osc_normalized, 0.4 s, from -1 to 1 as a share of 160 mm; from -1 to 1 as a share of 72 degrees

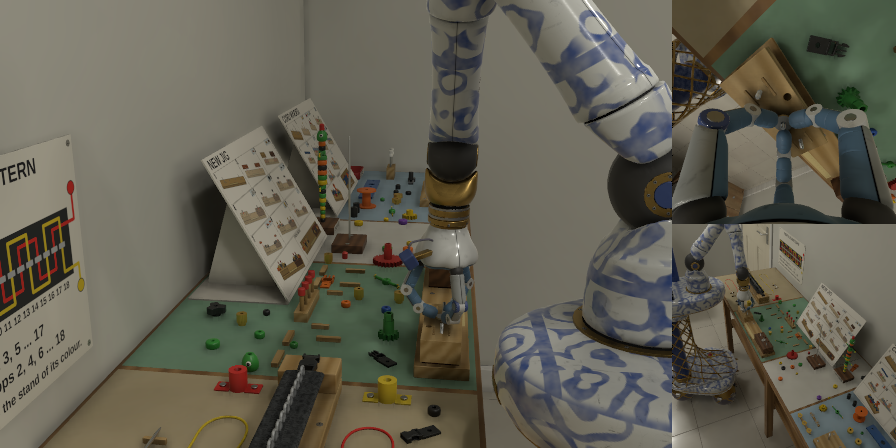R 292 -211 65, 2 -1 -100, 41 -91 2, 16, tips 0 -16 132, 13 8 133, -14 8 132. Base. Camera 294 818 503, 15 -95 -27, -99 -15 -1

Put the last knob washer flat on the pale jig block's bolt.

[0.006, 0.001, -0.032, -0.001, 0.000, 0.070, 1.00, 0.000, 0.000, 0.000, 0.000, 0.000, 0.000, 0.000, 0.000, 0.000, 0.000, 0.000, 0.000]
